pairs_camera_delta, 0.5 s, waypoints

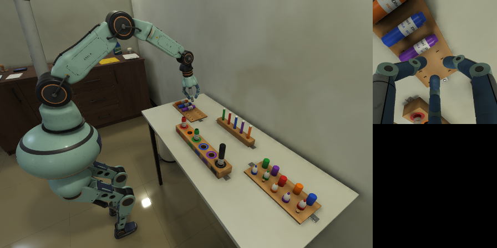R 37 -163 1109, 18 78 60, 85 18 -49, 30, tips 0 -23 147, 20 12 147, -20 11 147. Base. Camera 609, -2 -82 -58

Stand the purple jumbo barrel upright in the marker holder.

position x=+8 y=+31 z=+54 rotation rx=-2.2 ry=-5.7 rz=+7.7 grip=+1 thumb thumb_x=+0 thumb_y=+0 thumb_z=+0 index index_x=+0 index_y=+0 index_z=+0 middle middle_x=-1 middle_y=+0 middle_z=+0 | base forward=+0 left=+0 turn_left=+0.0
